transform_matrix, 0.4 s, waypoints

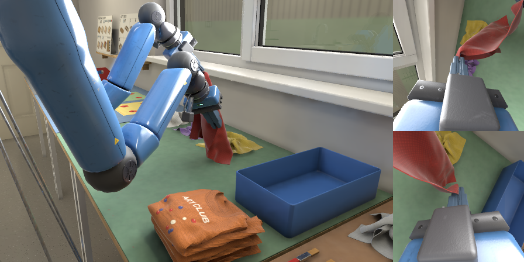R 565 28 940, 60 16 -79, 58 -76 29, 5. L 594 171 1079, 71 0 -70, -70 -1 -71, 2. Base. Camera 41 -688 1209, 51 80 -32, 84 -54 0
right matrix: 0.554 0.580 0.597 0.565 0.628 -0.762 0.158 0.028 0.547 0.287 -0.787 0.940; gripper: 0.005
left matrix: 0.008 -0.704 0.711 0.594 -1.000 -0.006 0.005 0.171 0.001 -0.711 -0.704 1.079; gripper: 0.002
base: 0.000 0.000 0.000

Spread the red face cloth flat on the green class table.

right matrix: 0.395 0.663 0.636 0.572 0.809 -0.579 0.102 0.005 0.436 0.474 -0.765 0.970; gripper: 0.000
left matrix: 0.008 -0.703 0.711 0.594 -1.000 -0.006 0.004 0.175 0.001 -0.711 -0.703 1.079; gripper: 0.001
base: 0.000 0.000 0.001
